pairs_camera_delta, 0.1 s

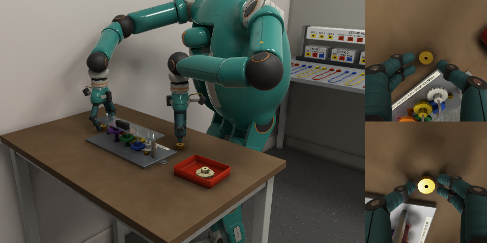R -296 11 1351, 1 93 36, 47 -32 82, 35, tips 0 -26 145, 12 26 147, -12 26 147. L -7 43 1180, 1 94 34, 0 34 -94, 35, tips 0 27 146, 12 -26 147, -12 -25 146. Base. Camera 506, 0 -94 -35

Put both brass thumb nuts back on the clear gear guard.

R: position x=+0 y=+0 z=+0 grip=+1 thumb thumb_x=+0 thumb_y=+0 thumb_z=+0 index index_x=+0 index_y=+0 index_z=+0 middle middle_x=+0 middle_y=+0 middle_z=+0 | L: position x=+0 y=+4 z=+1 rotation rx=+0.1 ry=-0.8 rz=-0.2 grip=+1 thumb thumb_x=+0 thumb_y=+0 thumb_z=+0 index index_x=+0 index_y=+0 index_z=+0 middle middle_x=+0 middle_y=+0 middle_z=+0 | base forward=+0 left=+0 turn_left=+0.0
